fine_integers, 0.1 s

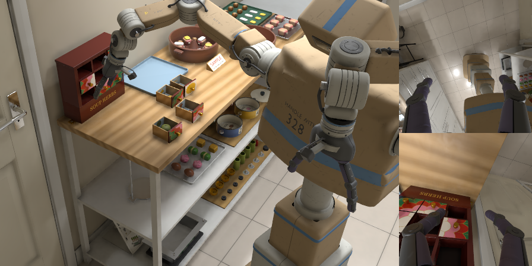R 277 -765 171, 19 -37 -91, 90 45 0, 78, tips 0 -48 146, 0 47 147. L 364 187 458, 0 0 -100, 0 -100 0, 126, tips 0 75 146, 0 -74 147. Base. Camera 1052 530 1158, -55 -56 -62, -73 68 4
27746,-76528,17145,14573,23496,-3077,7799,0,-4754,14606,0,4705,14684,36378,18693,45806,-31409,-7,46,12610,0,7455,14602,0,-7406,14655,0,0,0

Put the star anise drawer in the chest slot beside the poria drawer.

23952,-74238,16240,14994,23502,-3054,7372,0,-4854,14606,0,4505,14684,36475,18689,45765,-31403,-5,42,12610,0,7455,14602,0,-7406,14655,-3,2,-2
